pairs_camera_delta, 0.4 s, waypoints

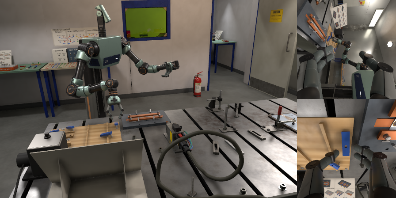R -228 125 1530, 11 99 0, 97 -11 22, 36, tips 0 -27 146, 12 26 147, -12 27 147. L 126 -238 1851, -52 35 -78, -12 -93 -34, 64, tips 0 41 146, 12 -40 147, -12 -40 147. Base. Camera 707, -4 -94 -34

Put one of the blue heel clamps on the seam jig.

R: position x=+2 y=+43 z=+0 rotation rx=+1.2 ry=+2.0 rz=+0.9 grip=+1 thumb thumb_x=+0 thumb_y=+0 thumb_z=+0 index index_x=+0 index_y=+0 index_z=+0 middle middle_x=+0 middle_y=+0 middle_z=+0 | L: position x=+1 y=+0 z=+0 grip=-1 thumb thumb_x=+0 thumb_y=-1 thumb_z=+0 index index_x=+0 index_y=+0 index_z=+0 middle middle_x=+0 middle_y=+0 middle_z=+0 | base forward=+0 left=+0 turn_left=+0.0
